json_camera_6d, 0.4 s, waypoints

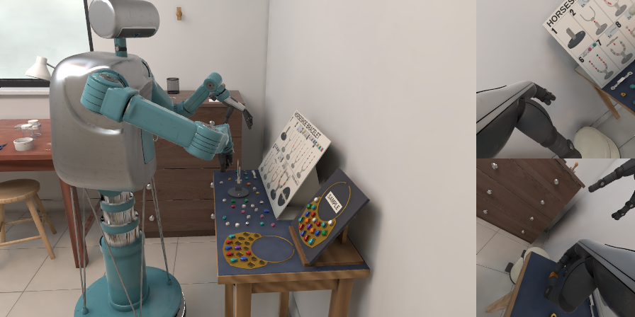R -52 54 1433, -2 93 36, 27 -34 90, 2, tips 18 34 106, 18 57 108, 6 44 69. L -6 -144 1547, -1 93 36, -100 2 -8, 96, tips 15 12 123, 21 -106 124, 4 -106 125. Base. Camera 581, 2 -93 -36
{"right": {"position": [-0.052, 0.054, 1.433], "rotation": [-0.963, -0.110, 0.247, 0.270, -0.341, 0.900], "gripper": 0.002, "thumb": [0.018, 0.034, 0.106], "index": [0.018, 0.057, 0.108], "middle": [0.006, 0.044, 0.069]}, "left": {"position": [-0.006, -0.144, 1.547], "rotation": [0.079, 0.360, -0.930, -0.997, 0.016, -0.078], "gripper": 0.096, "thumb": [0.015, 0.012, 0.123], "index": [0.021, -0.106, 0.124], "middle": [0.004, -0.106, 0.125]}, "base": [0.000, 0.000, 0.000]}

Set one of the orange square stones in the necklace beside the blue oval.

{"right": {"position": [-0.064, 0.057, 1.347], "rotation": [-0.963, -0.112, 0.247, 0.271, -0.341, 0.900], "gripper": 0.000, "thumb": [0.019, 0.040, 0.104], "index": [0.019, 0.050, 0.105], "middle": [0.007, 0.044, 0.065]}, "left": {"position": [-0.005, -0.144, 1.547], "rotation": [0.079, 0.361, -0.929, -0.997, 0.015, -0.080], "gripper": 0.096, "thumb": [0.015, 0.012, 0.123], "index": [0.021, -0.106, 0.124], "middle": [0.004, -0.106, 0.125]}, "base": [0.000, 0.001, 0.000]}
